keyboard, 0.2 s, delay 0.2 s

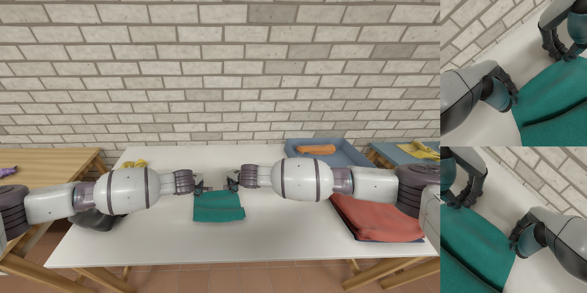R 68 682 507, 0 100 -2, -24 2 97, 0, tips 23 52 150, 31 73 153, 6 70 152. L -110 682 486, 0 100 -2, -4 -2 -100, 0, tips 22 -51 150, 29 -72 153, 6 -70 152. Base. Head 0 38. Camera 1502, 0 61 79, 100 0 0

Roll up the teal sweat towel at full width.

R> thumb 1 7 -4 index 0 -4 -2 middle 1 -3 -1 L> thumb 1 -8 -4 index -1 6 -2 middle 0 4 -1
